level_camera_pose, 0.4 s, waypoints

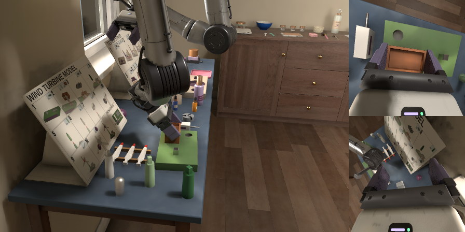R -183 248 1171, -40 65 -64, -85 0 53, 94. L 15 518 986, 64 77 -4, -6 -1 -100, 80. Base. Camera 581, 1 43 90, 100 -3 0
R454562543460565436415500553094 L504629496564577496494499400080 B500500500

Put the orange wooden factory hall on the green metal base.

L504631497564576497495500400069 B500500501
